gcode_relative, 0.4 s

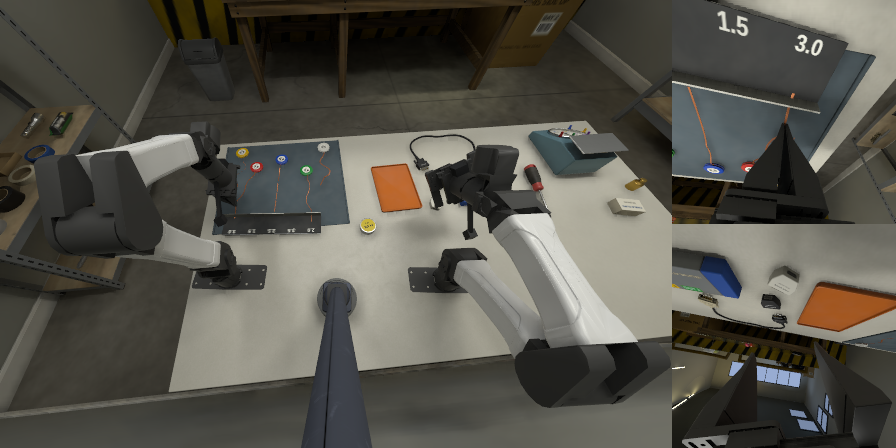R 288 -305 113, 80 4 -60, -30 90 -33, 75. L 281 325 31, 24 2 -97, -7 100 1, 2. Camera -96 1 624, 46 1 -89, 2 -100 0

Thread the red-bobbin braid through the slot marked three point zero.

T2 G91 G1 X-2.0 Y0.3 Z-4.4 A-0.2 B4.3 C0.0 S1.4
